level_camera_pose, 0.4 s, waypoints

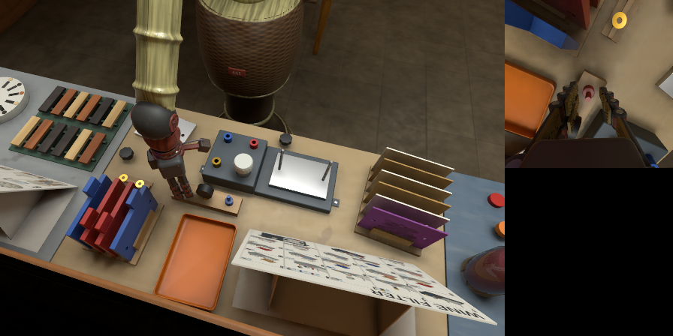R -175 731 367, 0 100 -1, -25 1 97, 38. Base. Camera 785, 1 87 50, 100 -2 0
R456683342500600499475501597038 B500500500

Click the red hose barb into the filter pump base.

R456684342501600500475501597038 B500499500
